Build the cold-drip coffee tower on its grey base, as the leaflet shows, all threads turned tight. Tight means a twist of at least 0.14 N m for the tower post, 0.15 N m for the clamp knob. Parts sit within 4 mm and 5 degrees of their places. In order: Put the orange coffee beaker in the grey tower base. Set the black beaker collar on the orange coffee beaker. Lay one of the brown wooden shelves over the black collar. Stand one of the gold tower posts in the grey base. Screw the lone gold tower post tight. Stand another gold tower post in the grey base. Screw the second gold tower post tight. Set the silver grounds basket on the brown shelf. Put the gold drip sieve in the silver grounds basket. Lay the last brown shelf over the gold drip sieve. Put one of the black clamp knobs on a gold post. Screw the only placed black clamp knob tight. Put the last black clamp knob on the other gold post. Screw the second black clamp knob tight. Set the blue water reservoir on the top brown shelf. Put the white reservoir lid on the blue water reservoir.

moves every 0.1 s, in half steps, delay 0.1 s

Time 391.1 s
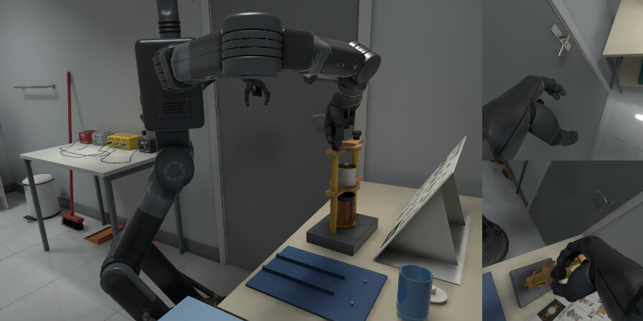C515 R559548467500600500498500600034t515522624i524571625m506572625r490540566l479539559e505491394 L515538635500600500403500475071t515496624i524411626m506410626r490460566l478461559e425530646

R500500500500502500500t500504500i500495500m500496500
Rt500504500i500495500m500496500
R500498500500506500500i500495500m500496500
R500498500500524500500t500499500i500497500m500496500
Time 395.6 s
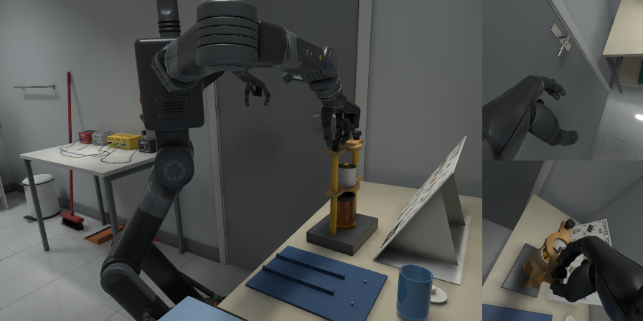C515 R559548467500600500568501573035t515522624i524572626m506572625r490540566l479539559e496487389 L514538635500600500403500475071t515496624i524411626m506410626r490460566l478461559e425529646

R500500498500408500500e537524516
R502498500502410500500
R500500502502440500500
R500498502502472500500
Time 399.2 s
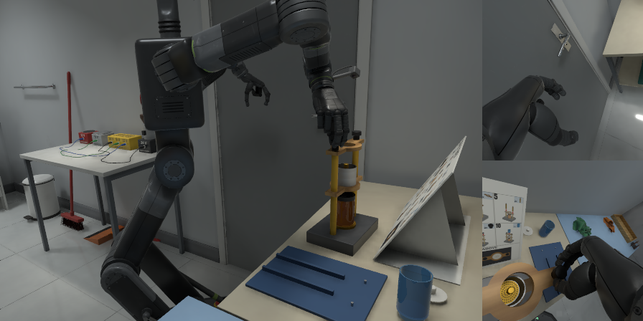C515 R559548467501600500512500401020t513528624i524563625m506563625r490542556l478541551e530475424 L514538635500600500403500475071t515496624i524411626m506410626r490460566l478461559e425529646

R502496502500498502500t503510498i499494499m500495498
R502498502500494502500t501502500i500499500m500499500
R502498502500482502500t500499500i500501500m500501500
R502498502500466500500t500499500m500501500
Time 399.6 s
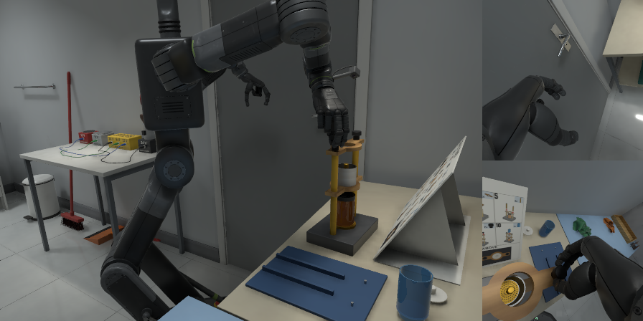C515 R559548467500600500513500401021t513528624i524563626m506564626r490542556l478541551e530475424 L514538635500600500403500475071t515496624i524411626m506410626r490460566l478461559e425529646

R502498500500432500500t500498500i500502500m500502500
R500500500500398502500t500497500i500502500e458492440
R500500498500380502500t501495500i500507500m500506499r500499502l500499501
R498498498500376500500t501497500r501497503l501498505
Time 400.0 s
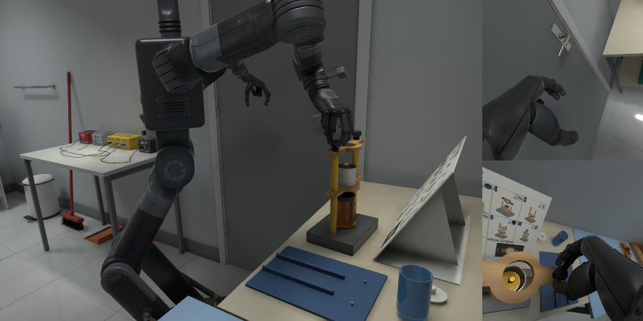C515 R560548468500600500551500414026t513525624i524566626m506566626r490542556l478541551e526474418 L515538636500600500403500475071t515496624i524411626m506410626r490460566l478461559e425529646

R497498496500374500500r500499506l500499504
R497500496500376500500t501500500i499501500r500499504l500499503
R499500496500382500500m501500500l501499504
R502500498502390500500r500500502l501499504
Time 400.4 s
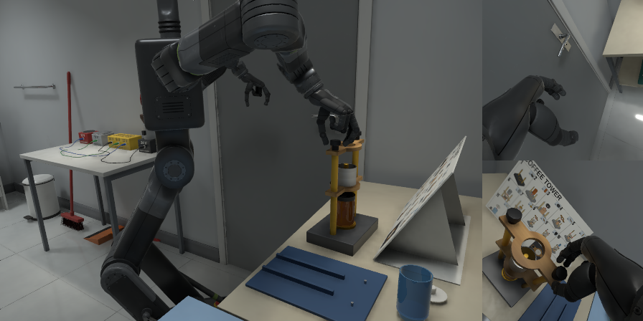C515 R559548468499600500598501479035t514522624i524571626m506572625r490540561l478540555e511479400 L514538635500600500403500475071t515496624i524411626m506410626r490460566l478461559e425529646

R502498498502400500500r500500502
R502500498502408500500r500500502
R502500498502414500500r500500502
R504500497502418502500r500500502l500500501
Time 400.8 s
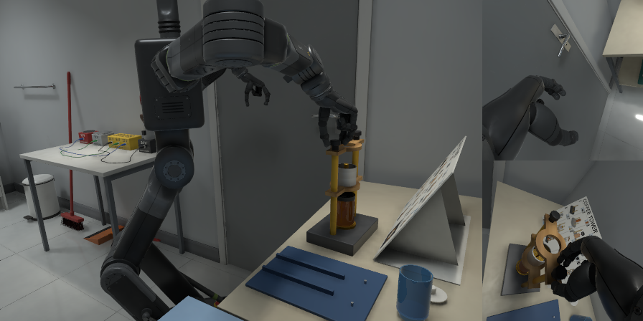C515 R559548467500600499589501545034t515522624i523571626m507572625r490540564l479539559e497486390 L514538635500600500403500475071t515496624i524411626m506410626r490460566l478461559e425529646

R504498497500420502500
R504500499500418500500e515516504
R502500502502414500500
R502500500502406500500e541530517
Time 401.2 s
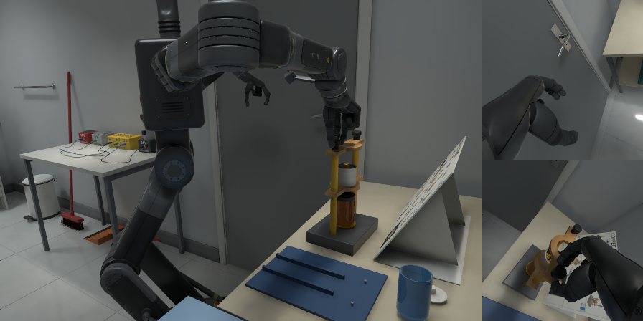C515 R559548467500600499553501585034t515522624i523571626m507572625r490540566l478539560e497488389 L514538635500600500403500475071t515496624i524411626m506410626r490460566l478461559e425529646

R502498500502406500500
R500498502502436500500
R500498502
R500498500500494500500
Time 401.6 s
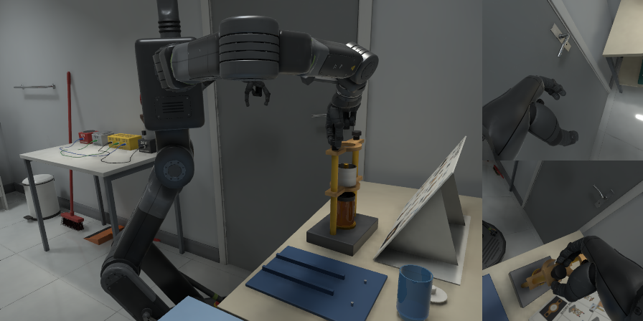C515 R559548467500600501501499600034t515522624i523571626m507572625r490540566l478539560e504492393 L515538635500600500403500475071t515496624i524411626m506410626r490460566l478461559e425529646

hold
hold
Ri500499500
Rt500505500i500494500m500496500
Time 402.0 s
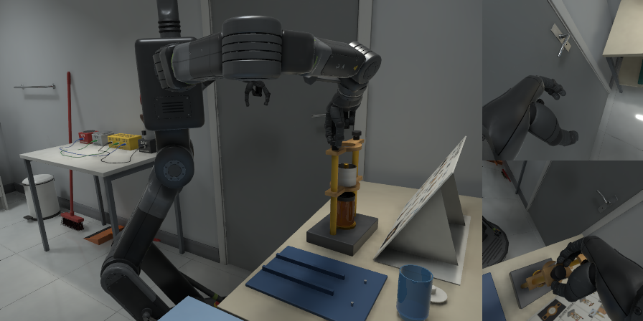C515 R559548467500600501498499600034t515522624i523571626m507572625r490540566l478539560e505492394 L514538635500600500403500475071t515496624i524411626m506410626r490460566l478461559e425529646

R500500500
R500500500498502500500i500494500m500495500
Rt500501500i500494500m500495500
R500500500500502500500t500499500i500496500m500495500
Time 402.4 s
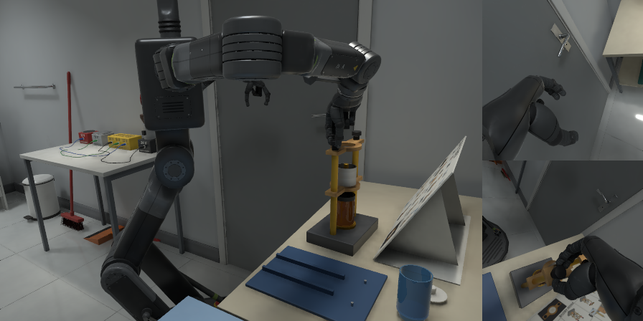C515 R559548467500600500499500600025t515526624i524565626m507567625r490540566l478539560e505492394 L515538635500600500403500475071t515496624i524411626m506410626r490460566l478461559e425529646

R500500498500506500500i500499499m500495500
R500500498500524500500m500495500
R500500498500546500500t501506499i500495499m500498499
R500500498500568500500t502516496i499490498m499494497r500501498l501501498
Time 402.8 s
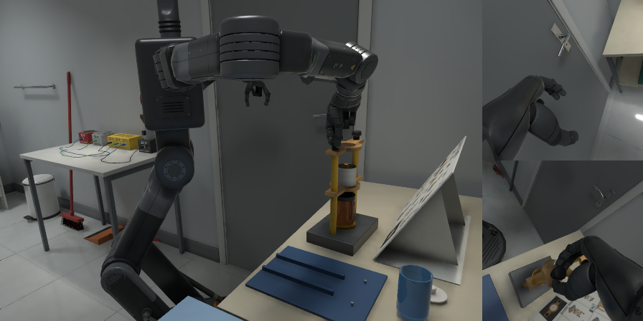C515 R559548468500600500509500600023t515525624i524564625m507563626r490540566l478539560e504492393 L515538635500600500403500475071t515496624i524411626m506410626r490460566l478461559e425529646

R499500496500582500500t503525492i498486496m499490495r500500497
R500498498500588500500t503526491i497485495m499488494r500500497l501500497
R500498498500588498500t504525491i497484494m499487494r500500497l501500497
R500498500500588498500r500500497
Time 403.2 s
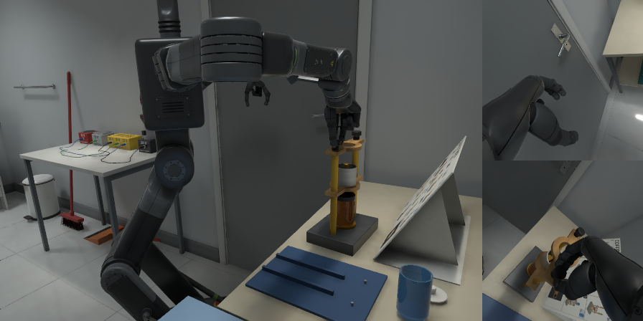C515 R559548467499600500558501582019t513528624i524562626m506562625r490540563l479539557e497493389 L514538635500600500403500475071t515496624i524411626m506410626r490460566l478461559e425529646

R500498500500588500500m500488495r500500497l500500498
R500498500500590500500r500500497l500500498
R500498500500594500500
R500498500500602498500t505525492r500501497l500501498
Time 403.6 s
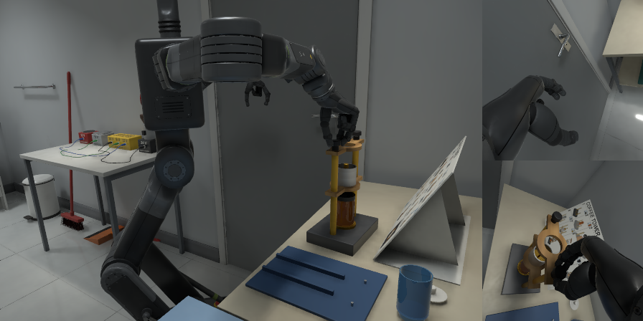C515 R559548467499600500593501537019t513528624i524562626m507562625r490540559l479539554e497493389 L515538635500600500403500475071t515496624i524411626m506410626r490460566l478461559e425529646

R500498502500606500500
R500498502498608500500
R500498502498594500500t506525491r499501499l500501499e586474565
R500498502498578500500
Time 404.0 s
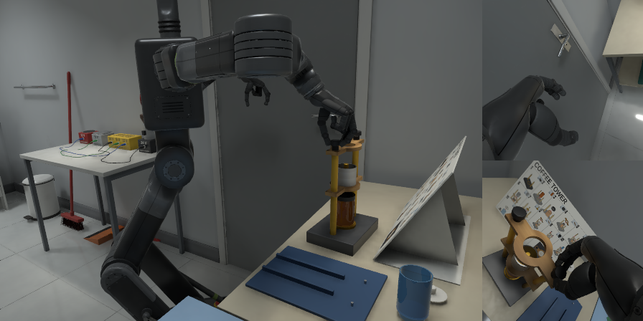C515 R559548467500600501595501470019t513528624i524562625m507562625r490541557l479540552e510491397 L515538635500600500403500475071t515496624i524411626m506410626r490460566l478461559e425529646

R500498502498566500500
R500498502498562500500i497484494r500502499l500501499
R502498502498560500500e544492547
R502498502498560502500e541480552
